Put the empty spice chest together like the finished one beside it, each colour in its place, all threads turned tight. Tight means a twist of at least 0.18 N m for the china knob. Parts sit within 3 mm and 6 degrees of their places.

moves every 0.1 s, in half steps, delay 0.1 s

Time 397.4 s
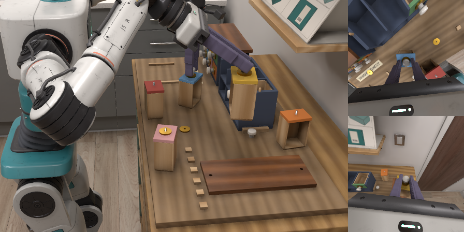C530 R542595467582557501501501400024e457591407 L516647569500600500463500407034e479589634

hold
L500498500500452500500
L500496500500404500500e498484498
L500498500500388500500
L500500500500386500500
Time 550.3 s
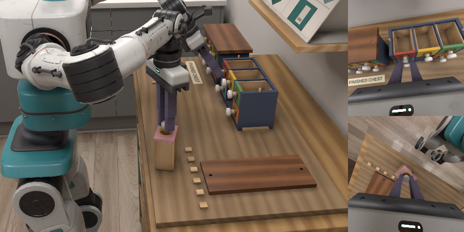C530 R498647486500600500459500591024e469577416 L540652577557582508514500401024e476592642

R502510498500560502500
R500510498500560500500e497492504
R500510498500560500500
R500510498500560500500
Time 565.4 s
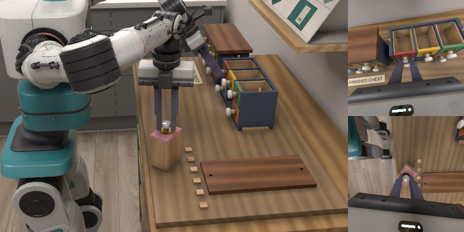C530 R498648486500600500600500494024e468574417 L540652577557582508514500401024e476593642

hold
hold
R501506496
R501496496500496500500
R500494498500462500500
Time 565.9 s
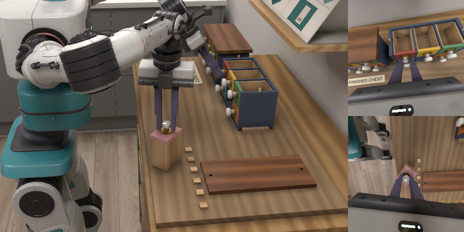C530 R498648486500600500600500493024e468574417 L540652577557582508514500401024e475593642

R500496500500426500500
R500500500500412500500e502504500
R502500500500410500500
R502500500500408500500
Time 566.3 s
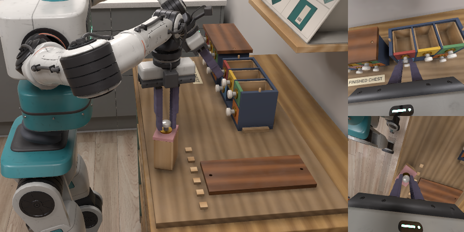C530 R498647486500600500589500545024e468575417 L540652577557582508514500401024e475593642

R500500498500408500500
R500502498500410500500e502508498
R502502500500410500500
R502500500500408500500
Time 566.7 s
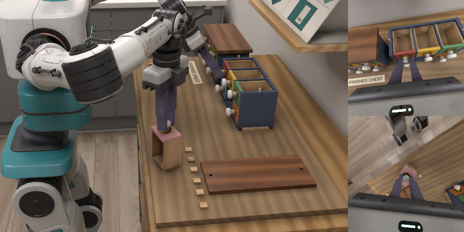C530 R498647486500600500539500592024e469578416 L540652577557582508514500401024e475592642

R500500500500408500500e502504500
R500504500500410500500
R502506500500416500511
R502504498500446500500
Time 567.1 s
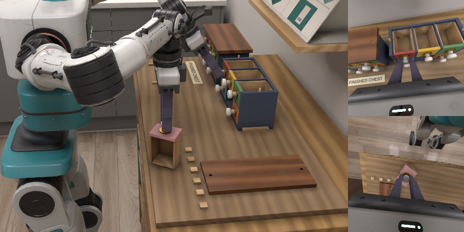C530 R498647486500600500472500596024e470579416 L540652577557582508514500401024e475592642

hold
hold
R500502500500506500500
R500500500500538500500e498492502
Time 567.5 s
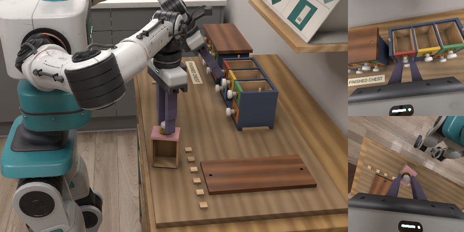C530 R498647486500600500458500591035e470580416 L540652577557582508514500401024e475592642

R500496500500574500500
R502498500500590500500
R502500498500592502500e498490502
R502500498500590502500
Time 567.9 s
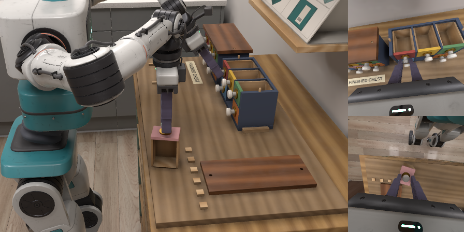C530 R498647486500600500511500599035e469578416 L540652577557582508514500401024e475592642

R500502500500590500500
R500502500500592500500e496490501
R500500500502592502500
R502500500509590505500
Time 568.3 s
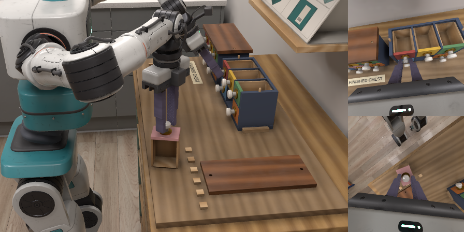C530 R498647486500600500572500570035e469576417 L540652577557582508514500401024e476592642

R500502500521590509500
R500502502541590512500
R501500504557584510500
R503498507566552505500
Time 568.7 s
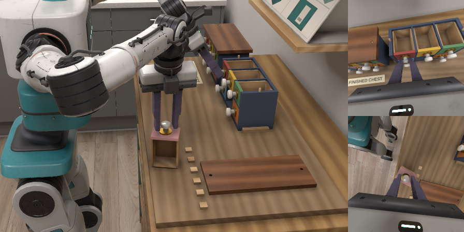C530 R498647486499597524600499508035e454590406 L540652577557582508514500401024e475592642

R501496506571516500500
R503496505567502495500e393602485
R502498502561500495500e413576498
R501498504547500495500
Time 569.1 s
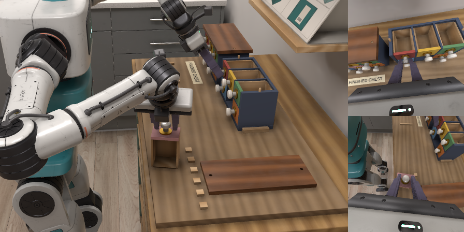C530 R498646488505572569600500493035e431611401 L540652577557582508514500401024e475592642

R502500500531500496465
R502498500514500498500
hold
hold
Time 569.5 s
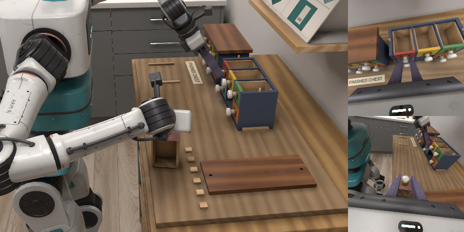C530 R498646488506557582600500493024e426615401 L540652577557582508514500401024e475592642

R502502500
hold
hold
L500500500500500500500
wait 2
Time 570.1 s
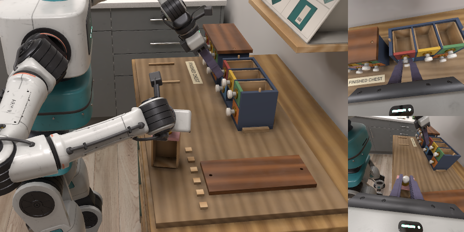C530 R498646488506557582600500493023e426614401 L540652577557582508514500401024e475592642

hold
L502500500500500500518
hold
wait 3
L500502500
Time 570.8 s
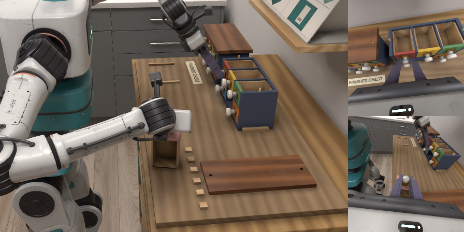C530 R498646488506557582600500493023e426614401 L540652577557582508514500401042e475592642

R500500500
R500494500 L500500498
R501484506497498495500 L500496498
R501464518494494487500 L496490499
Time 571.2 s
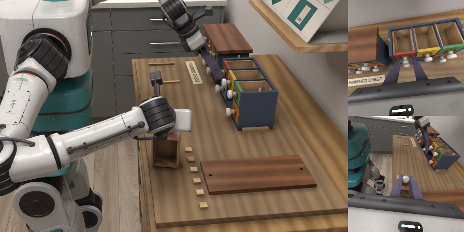C530 R498644488506558581600498493023e427614401 L540651577557582508514500401042e476592642

R501444533487488476500 L492488501
R505430553477482460500 L490484503500500502500
R506428572471474449500 L487480504499500506500
R508438588465468445500 L486474510499500510500
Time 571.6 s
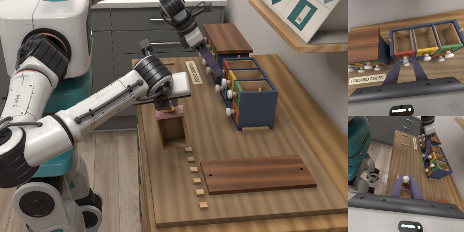C530 R499630499513568572595471510023e438604401 L538648577555583507513500401042e475590643

R510456600462466444500 L486474516498500514500
R509476610459464446500 L485476520497500518500
R508496614457460447500e628370591 L486480526497500522500
R509516608455458449500e632400620 L488484531497500524500
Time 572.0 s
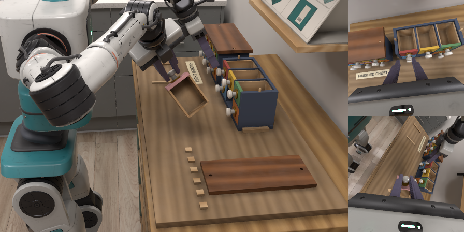C530 R501624523527580553569445548023e465576414 L535642581544590506513500401042e472587645

R508538598454458453500e628434639 L487488535498500528500
R508568584450456456500 L486492542498500530500
R510594568445454458500 L485498548495500532500
R510616556441452459500 L483502550495498532500
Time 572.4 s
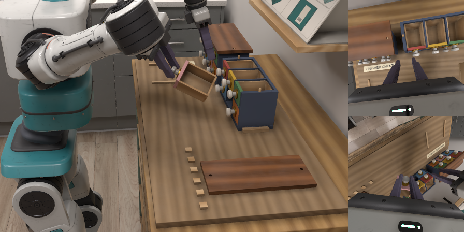C530 R502638542541585532527455585023e489562449 L531641590523597503513500401042e470587647

R512624546439454463500e551498695 L484500544496500530500
R517614537444460470500e527514680 L487500536496500526500
R524592530453468477500e512526639 L490500529499500520500
R536560519467478487500e504524583 L494500517500500512500
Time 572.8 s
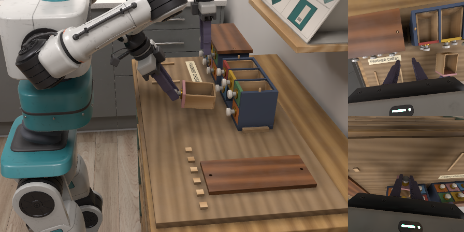C530 R505662551554583511491492599023e496565487 L528641599503600500513500401042e471588647

R541534512481488493500 L497500510501500506500
R540514506
R532504503
R520500501 L500500500500500500500
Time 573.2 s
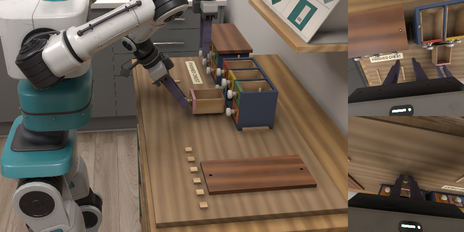C530 R514667553556582507486501599023e497567491 L528641600500600500513500401042e471587647

R508500499
hold
hold
hold
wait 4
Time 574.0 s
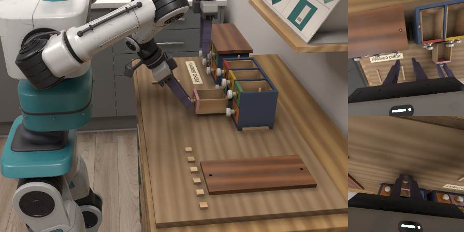C530 R515667553556582507486501599023e497568491 L528641600500600500513500401042e471587647

R500498502 L500500502
hold
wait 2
R502498502498500498500
R506498503
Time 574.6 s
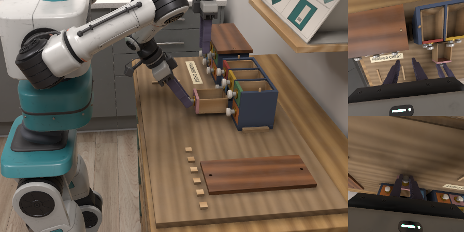C530 R515667554556582507486501599023e497568492 L528641600500600500513500401042e471587647

R510498503
R514498504498498500500
R514498504
R514500502500500500500
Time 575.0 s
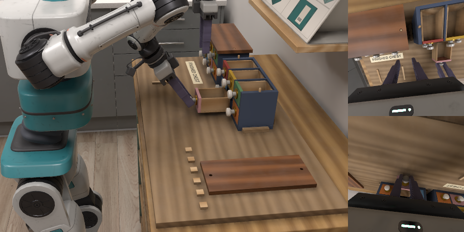C530 R517666555557582506485503599023e497568492 L528641600500600500513500401042e471587647

R512500502
R508500501
hold
hold
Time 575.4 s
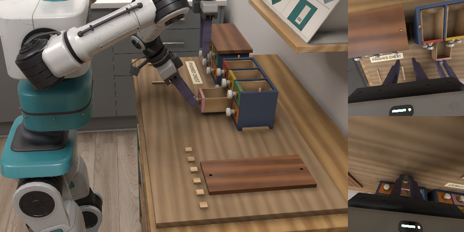C530 R519667555557582506486502599023e497568491 L528641600500600500513500401042e471587647

R500498500
hold
R502498500
R510498501
R520500503
R534500505
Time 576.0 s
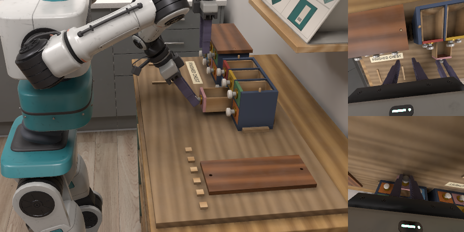C530 R521666555557582506486502599023e498569490 L528641600500600500513500401042e471587647

R546500506e503504496
R553498508e503504496
R555498508e505508497
R553500508e505510497
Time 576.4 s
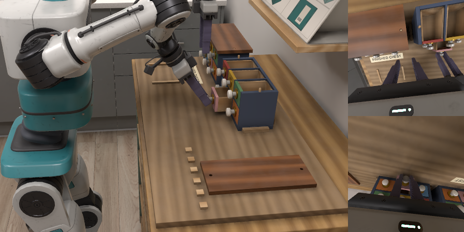C530 R532666557557582506486502599023e499570489 L528641600500600500513500401042e471587647

R549500509
R539498508
R527498506
R516498504 L498500500
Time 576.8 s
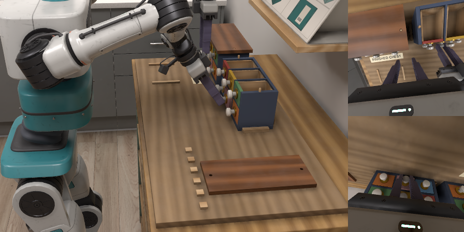C530 R540667558556583506486503599023e500573489 L528641600500600500513500401042e471588647

R518496505
R508500503
R502498502
hold
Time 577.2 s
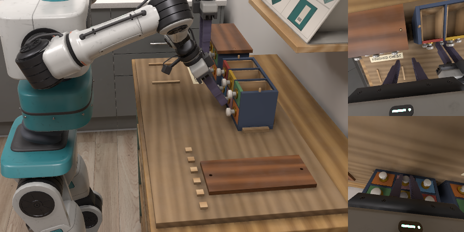C530 R542667558556582506486503599023e500573489 L528641600500600500513500401042e471588647

hold
R500500500500500500500
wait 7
R500500500500500500519
hold
hold
hold
hold
hold
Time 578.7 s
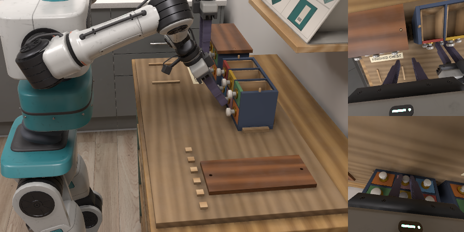C530 R542667558556582506486503599042e500573489 L528641600500600500513500401042e471588647

hold
R500498502
R498494502500500498500
R492488501
R486480498500498500500
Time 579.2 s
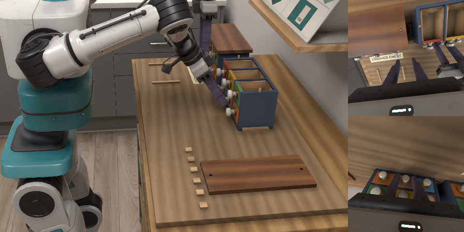C530 R542666558557582506486503599042e499572489 L528641600500600500513500401042e471588647

R479470493498492502500
R469458488493480503500
R463446477487466504500
R462440466479452503500e475448438
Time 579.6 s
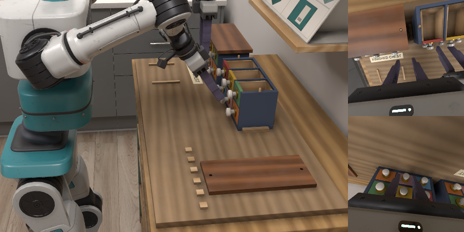C530 R536658556555583510475506597042e497566481 L528641600500600500513500401042e471588647

R477442452469440494500
R496446441460436484500
R522456428451438475500
R544464421444442466500e469466461
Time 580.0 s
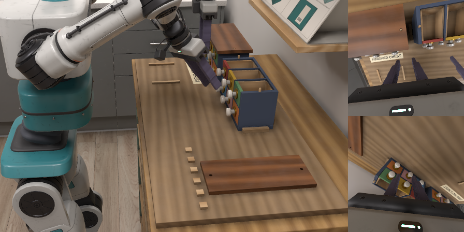C530 R533645545556582513438532572042e490556467 L528641600500600500513500401042e471588647

R554468419441446463500e469466475
R556470417435450462500e480484469
R557470415430452464500e499516451
R557474413430454466500e508540432
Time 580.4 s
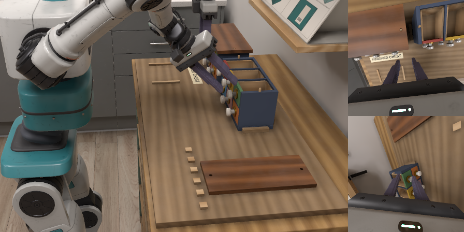C530 R545638527574567505433572518042e486554459 L528641600500600500513500401042e471588647

R551484408430456470500e507556420
R544496405429458474500e497566405
R535512398432458480500e480576388
R527526395434456484540e459588377
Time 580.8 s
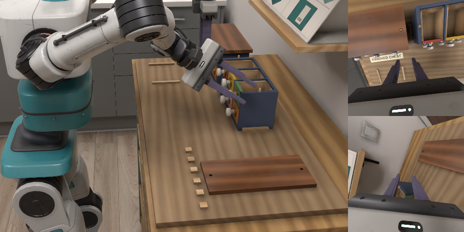C530 R555636506586551501454578457042e485568437 L528641600500600500513500401042e471588647

R519536396433456486540e440596380
R512544403435458487540e428594397
R501554421437460487540e429590419
R493562438439464489540e438580441
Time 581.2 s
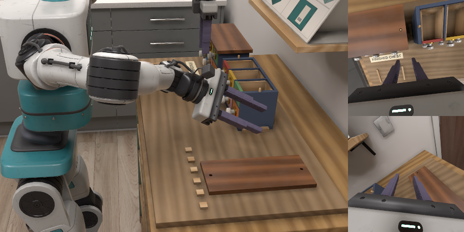C530 R559645484590544506482548414072e471588414 L528641600500600500513500401042e471588647

R484568455445466490540e449566462
R478568471451470491540e461552474
R478560481461478492540e476540484
R486548488472484496536e487526492
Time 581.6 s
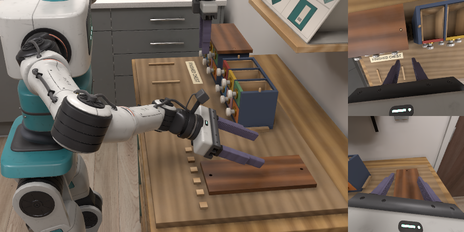C530 R555660475591541511507510401103e462600408 L528641600500600500513500401042e471588647

R493532495484490498500e492518497 Le502504498
R496518497494496499500e496512499
R498510500e498508500
R500506500
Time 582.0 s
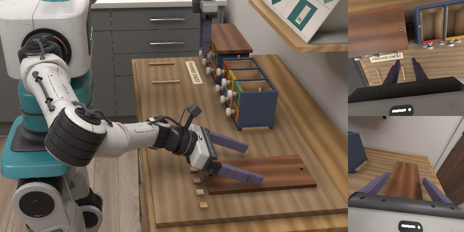C530 R553666474591540512514499401128e461603407 L528641600500600500513500401042e471588647

hold
hold
hold
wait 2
R500502502
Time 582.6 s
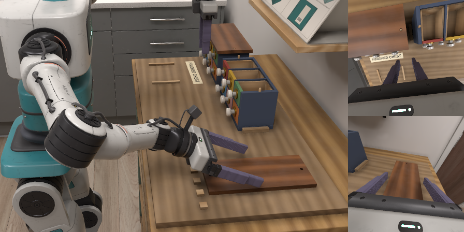C530 R553666474591540512514500401128e461603407 L528641600500600500513500401042e471588647

R502506502
R502514500e502512502
R500518500e500514500
R498518500
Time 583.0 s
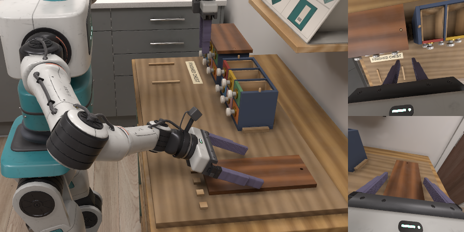C530 R553669474591541512514500401128e461605408 L528641600500600500513500401042e471588647

R500516500
R500514500
R500510500
hold
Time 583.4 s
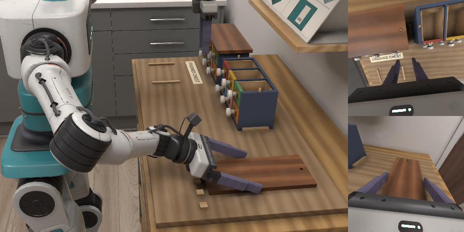C530 R553672474591540512513500401128e463606409 L528641600500600500513500401042e471588647

hold
R500500500500500500460
R500500500500500500460
R500500500500500500460
hold
R500500500500500500490
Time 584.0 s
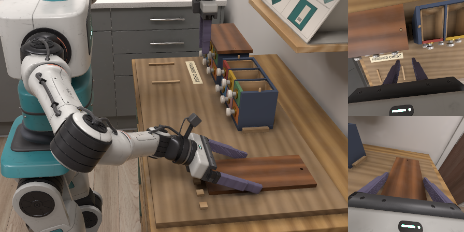C530 R553672474591540512513500401123e463606409 L528641600500600500513500401042e471588647

R500500500500500500490
R500500500500500500490
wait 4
R500496500502500502500 L499500504
R500488500504500503500 L499500508
R500472502513504506500 L498500514
R500452502527508508500 L497500518
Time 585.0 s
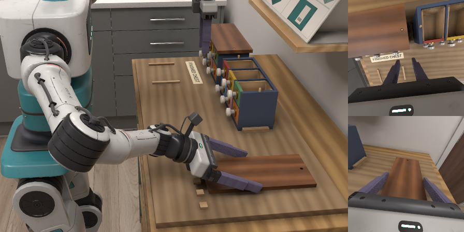C530 R553670474590543513512505401123e461605408 L528641602500600500513500401042e470588648

R498434502546514517500 L496500526
R498422502563522525500 L496500530
R497418506572526531500 L496500530
R497418506578530533500 L496500528
